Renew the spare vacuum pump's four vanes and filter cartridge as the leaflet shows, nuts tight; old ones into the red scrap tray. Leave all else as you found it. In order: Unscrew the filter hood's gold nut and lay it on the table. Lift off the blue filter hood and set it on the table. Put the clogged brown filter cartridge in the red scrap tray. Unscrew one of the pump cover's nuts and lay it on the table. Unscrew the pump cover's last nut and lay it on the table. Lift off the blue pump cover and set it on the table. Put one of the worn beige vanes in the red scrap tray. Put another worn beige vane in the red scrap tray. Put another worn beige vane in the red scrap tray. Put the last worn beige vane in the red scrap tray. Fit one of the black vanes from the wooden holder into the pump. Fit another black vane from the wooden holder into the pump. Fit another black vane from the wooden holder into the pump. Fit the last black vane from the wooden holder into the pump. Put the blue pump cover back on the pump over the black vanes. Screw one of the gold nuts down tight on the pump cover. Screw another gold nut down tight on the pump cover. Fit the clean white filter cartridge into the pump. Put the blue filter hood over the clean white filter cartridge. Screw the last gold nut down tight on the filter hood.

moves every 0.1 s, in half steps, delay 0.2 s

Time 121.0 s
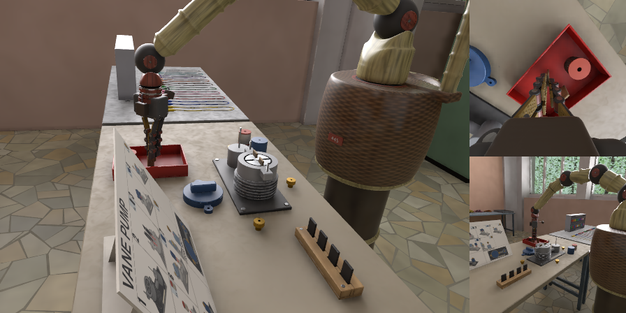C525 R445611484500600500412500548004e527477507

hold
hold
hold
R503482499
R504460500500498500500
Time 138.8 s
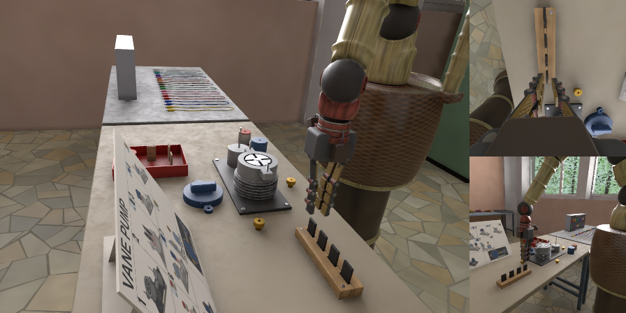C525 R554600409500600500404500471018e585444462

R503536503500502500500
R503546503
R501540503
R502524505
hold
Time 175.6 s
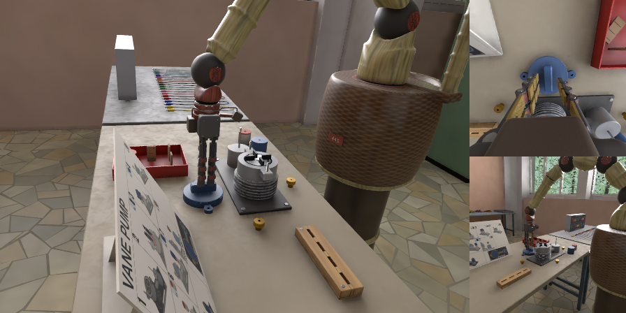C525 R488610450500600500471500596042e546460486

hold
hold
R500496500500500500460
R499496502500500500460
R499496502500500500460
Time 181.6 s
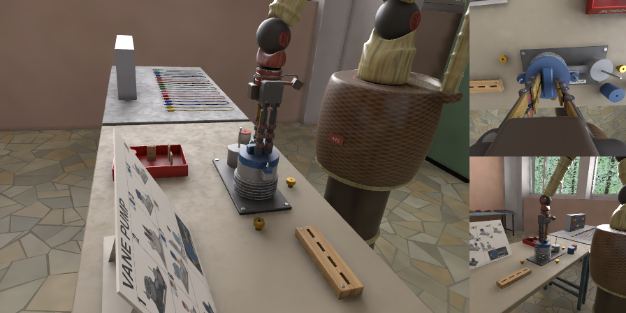C525 R524587460500600500472500596037e572430494

R499478504
R501458498500494500503
R502444479500468500500
R502442456500440500500
R502466423500422500500
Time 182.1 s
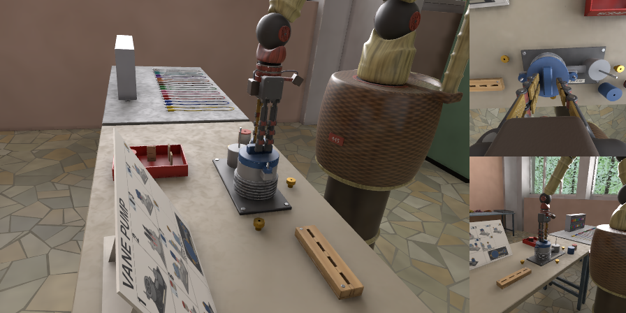C525 R524585460500600500472500596040e574427495

R501494399500416500500
R502518391502414501500
R500528395500414500500
R502554417498414499500
R502580441497414501500
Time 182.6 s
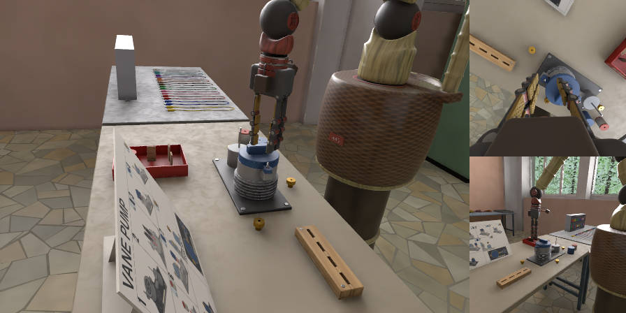C525 R524577442500600500422500562043e576429486

R501596458497416501500
R500592461497420501500
R501574470497436501500
R502550479497456501500
R501522492497478501500
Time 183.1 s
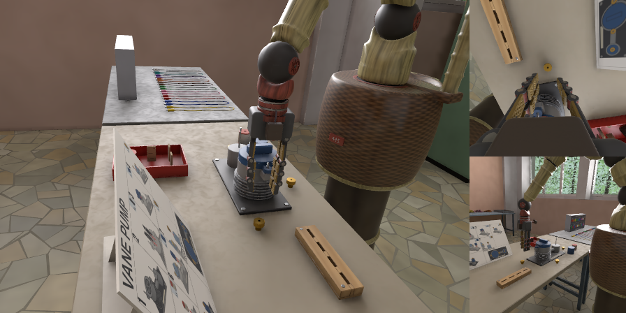C525 R524599421500600501402501481043e569447470

hold
R500496504
hold
R499502502
R499514502
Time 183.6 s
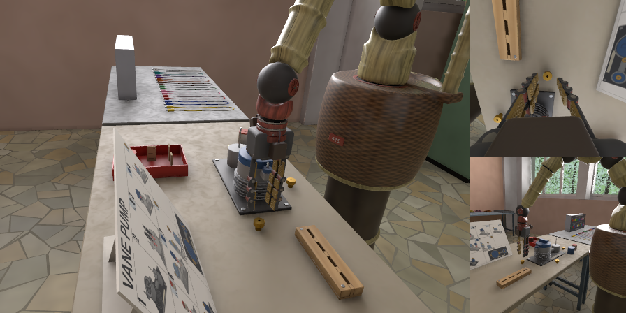C525 R525606418500600500408500461043e568452467

R500526504
R502540505
R502548505
R502542505
R499526502
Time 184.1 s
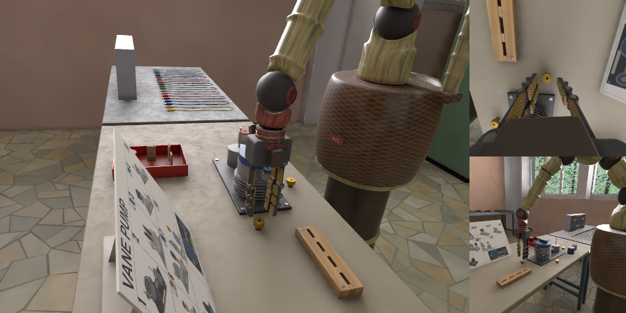C525 R524611418500600500408500462043e566457465

R501510503
hold
hold
R499496502500500500460
R499496502500500500460
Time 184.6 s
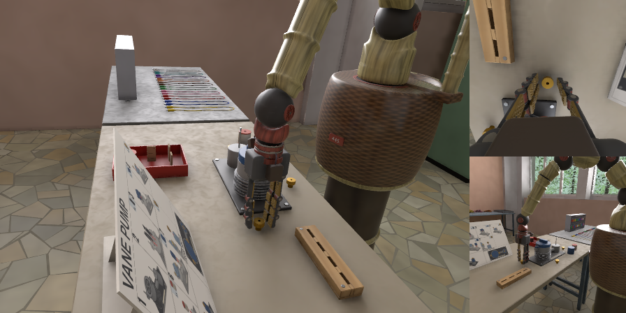C525 R525619419500600500408500462043e565462464

R501496503500500500460
R501496503
R501496503500500500462
hold
hold
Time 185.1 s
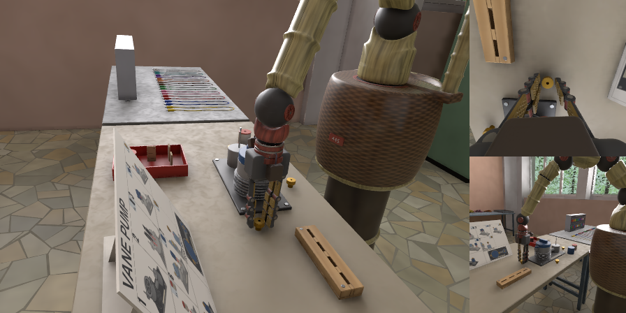C525 R525619419500600500408500462030e565462464

hold
hold
hold
hold
hold
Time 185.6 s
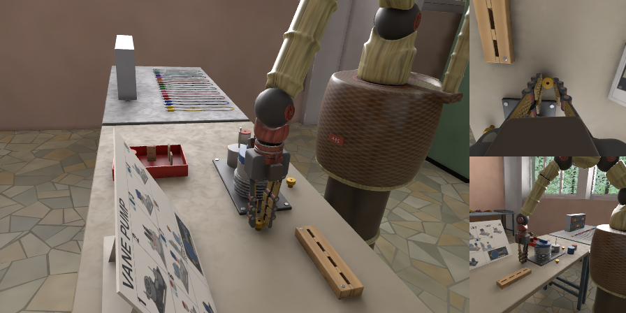C525 R525619419500600500408500462024e565462464

R500478504499486502500
R502454507499470502500
R502424516500444500500
R505404526500422500500
R508392535500408500500
R507390542502404501500
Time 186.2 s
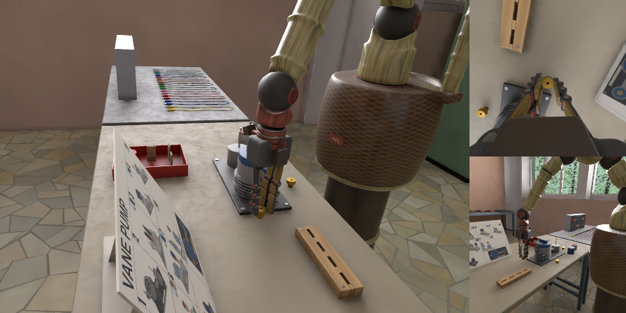C525 R525608420499600499423499436024e567455467

R507390543503402499500
R510398547504402500500
R511428560503404499500
R512462573502410501500
R512494569502430501500
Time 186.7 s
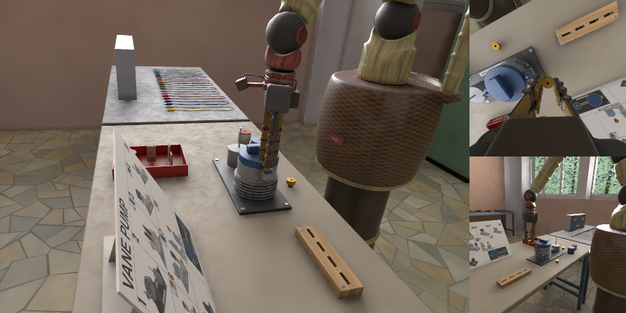C525 R527581431499600499501499400024e575433480

R508510550502450501500
R505512526503474499500
hold
R501498503500498500500
hold
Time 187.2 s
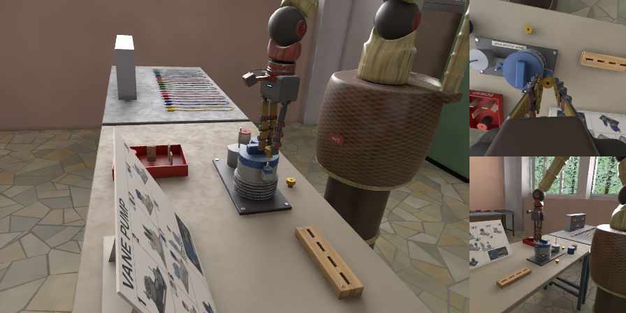C525 R529581444500600500547500412024e577428488

hold
hold
hold
R499508502500498500500
R499520502500494500500
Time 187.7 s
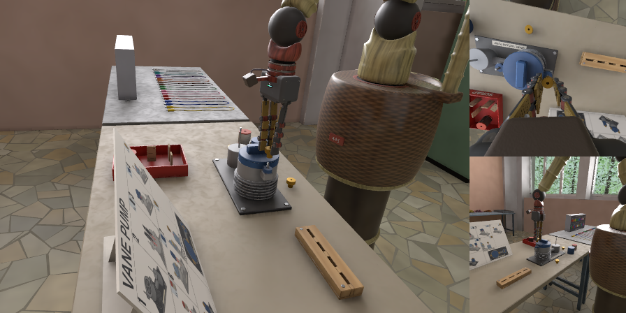C525 R529581444500600500547500412024e577428488

R499524502
R501518503
hold
R501498503
hold
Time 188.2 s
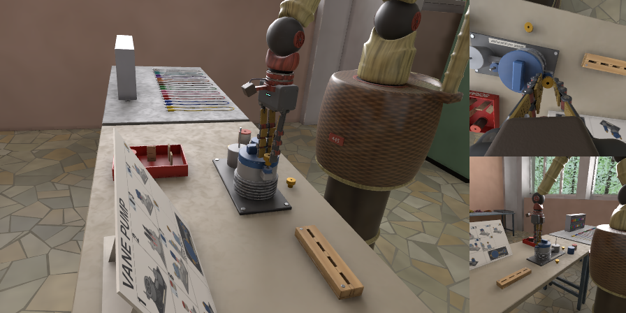C525 R529586444500600500550500413024e575431486

hold
R499506502
R499514502
R500512504
hold
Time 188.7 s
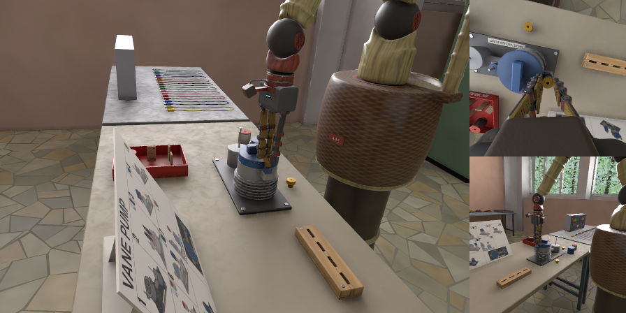C525 R529587443500600500550500413024e575431485

hold
R501502503500550500500
R501502503498600499500
R501502503498620499500
R501502503498622499500
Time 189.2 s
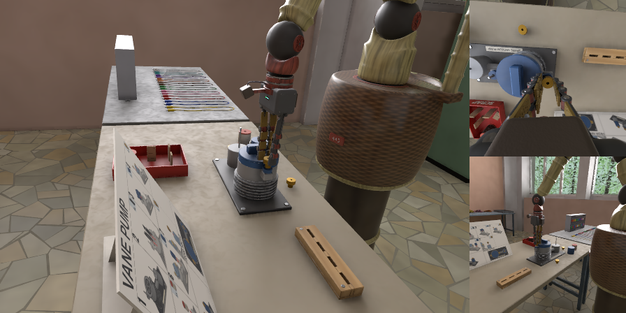C525 R529588443500600500528500404024e574432485

R501502503498624499500
R501502503498624499500
R501502503498624499500
R501502503498624499500
R501502503497624501500
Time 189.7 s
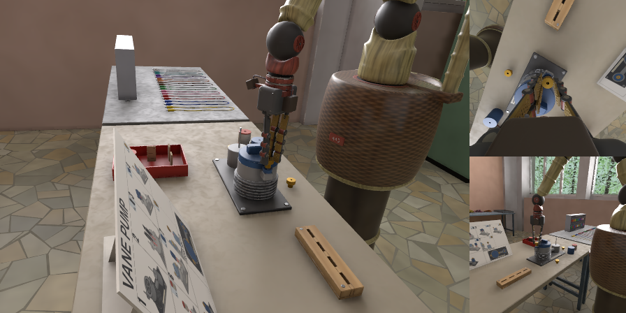C525 R529588443500600501426500433024e574433485

R501502503497624501500
R501502503496624500500
R501502503497624501500
R501502503498624499500
R501502503498624499500
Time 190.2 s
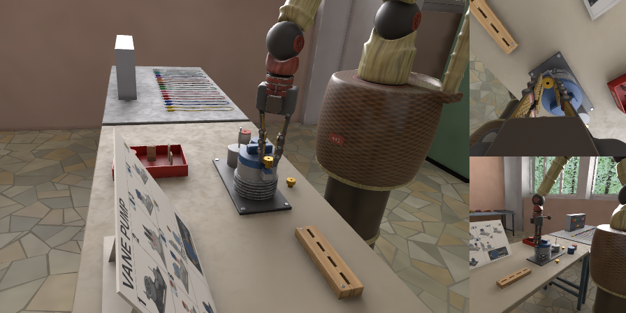C525 R529588443500600500404500528024e574433485

R501502503498624499500
R501502503498624499500
R501502503498624499500
R500502504497622501500
R500502504497622501500
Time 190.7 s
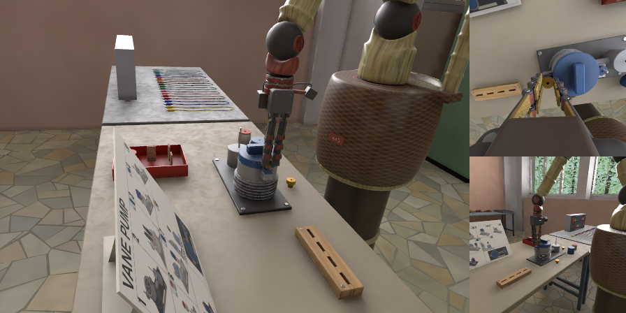C525 R529588443500600501484499599024e574433485

R500502504497624501500
R500502504498624499500
R500500504497624501500
R501500503497624501500
R501500503497624501500
